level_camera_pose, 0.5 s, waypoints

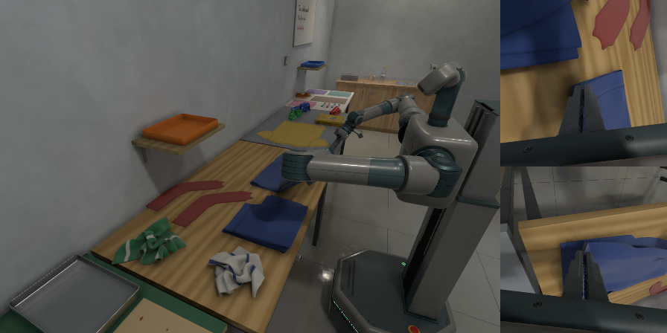R 462 678 1397, -55 82 -14, -46 -43 -78, 4. L 156 684 1062, -69 70 20, -58 -70 42, 4. Base. Camera 1479, 0 48 88, 100 1 0
R616669599445582486454457422004 L539671515431570520442430542004 B500500500

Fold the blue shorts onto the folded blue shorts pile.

R617672599442580486458456421003 L540673515428566522445427541003
